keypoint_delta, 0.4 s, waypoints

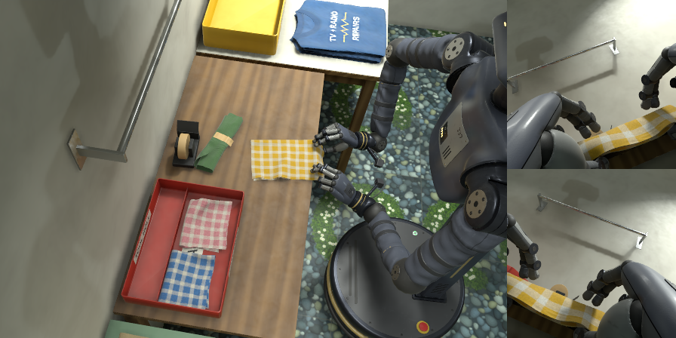R 259 1318 947, -93 30 -23, -32 -95 5, 35, tips 15 21 124, 24 71 126, 6 71 125, -10 41 66, -21 39 60. L 247 1320 844, -81 28 51, 30 95 -4, 31, tips 15 -23 124, 23 -69 125, 6 -69 125, -10 -40 66, -21 -39 60. Base. Camera 2099, 3 84 54, 100 -3 0

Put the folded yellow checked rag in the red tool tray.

R505497500497490500504518499t500507500i500491500m500492500l500500500 L506494499498492500504518499t500493500i500508500m500508500r500500500l500500500 B500500500
